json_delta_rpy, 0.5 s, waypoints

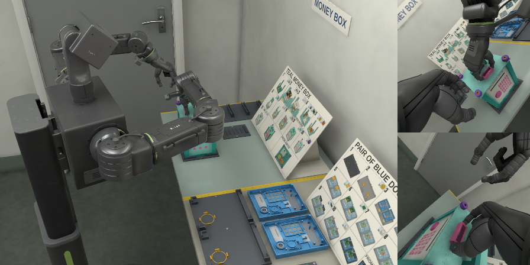R 471 230 188, 14 -3 -99, 26 97 0, 24, tips 14 14 105, 13 63 105, 5 38 53, -9 36 47, -18 35 43. L 431 330 264, 0 -1 -100, -88 48 -1, 30, tips 13 -18 104, 20 -60 105, 5 -60 105, -8 -34 56, -18 -33 50. Base. Camera -118 -1086 1092, 36 73 -58, 89 -45 -2

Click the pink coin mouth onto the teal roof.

{"right": {"position": {"x": -2.0, "y": -1.6, "z": -1.7}, "rotation": {"roll": -0.1, "pitch": 0.1, "yaw": 1.9}, "grip": 0.11, "thumb": {"thumb_x": -1.0, "thumb_y": 16.0, "thumb_z": -3.0}, "index": {"index_x": 1.5, "index_y": -15.2, "index_z": -2.9}, "middle": {"middle_x": 0.0, "middle_y": 0.0, "middle_z": -0.1}, "ring": {"ring_x": -0.3, "ring_y": -0.6, "ring_z": -0.2}, "little": {"little_x": 0.4, "little_y": 0.0, "little_z": -0.1}}, "left": {"position": {"x": 0.1, "y": 0.4, "z": -0.1}, "thumb": {"thumb_x": -0.1, "thumb_y": -0.1, "thumb_z": 0.0}, "middle": {"middle_x": 0.0, "middle_y": -0.5, "middle_z": -0.1}, "ring": {"ring_x": -0.1, "ring_y": -0.4, "ring_z": -0.3}, "little": {"little_x": 0.2, "little_y": 0.0, "little_z": 0.1}}, "base": {"forward": -0.1, "left": -0.1, "turn_left": 0.0}}
